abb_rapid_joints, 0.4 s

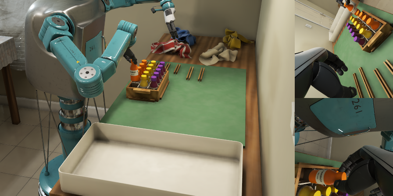R joints 70 42 -55 132 98 -71 -65, 340 -43 989, 34 37 -86, -74 68 -1, 18, tips 15 30 124, 21 63 125, 4 64 125. L joints 41 83 -23 115 110 -60 -60, 460 332 1004, 37 2 -93, -20 98 -7, 42, tips 15 -18 125, 21 -76 125, 4 -75 125. Torso joints 260. Base. Camera 764 -1460 1560, -22 86 -46, 97 25 0
T_ROB_R: MoveAbsJ [69.6,41.7,-54.9,132.5,98.3,-71.4,-64.8], vmax, fine, tool0;
T_ROB_R: g_MoveTo 18.4;
T_ROB_R: Set_thumb [15.0,30.1,124.2];
T_ROB_R: Set_index [20.6,63.5,125.0];
T_ROB_R: Set_middle [4.1,63.5,125.2];
T_ROB_L: MoveAbsJ [41.0,83.4,-22.6,115.5,109.6,-59.8,-60.4], vmax, fine, tool0;
T_ROB_L: g_MoveTo 42.5;
T_ROB_L: Set_thumb [14.8,-18.1,124.6];
T_ROB_L: Set_index [20.8,-75.6,125.5];
T_ROB_L: Set_middle [4.5,-75.5,125.5];
Set_torso [260.5];
Set_base [0.0,0.0,0.0];

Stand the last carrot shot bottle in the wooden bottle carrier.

T_ROB_R: MoveAbsJ [67.6,42.2,-55.9,132.4,96.5,-70.5,-66.2], vmax, fine, tool0;
T_ROB_R: g_MoveTo 3.3;
T_ROB_R: Set_thumb [15.4,42.4,120.9];
T_ROB_R: Set_index [20.7,55.8,122.6];
T_ROB_R: Set_middle [4.3,58.8,123.4];
T_ROB_L: g_MoveTo 42.4;
T_ROB_L: Set_thumb [14.8,-18.2,124.7];
T_ROB_L: Set_index [20.8,-75.6,126.0];
Set_base [0.0,-0.1,0.0];
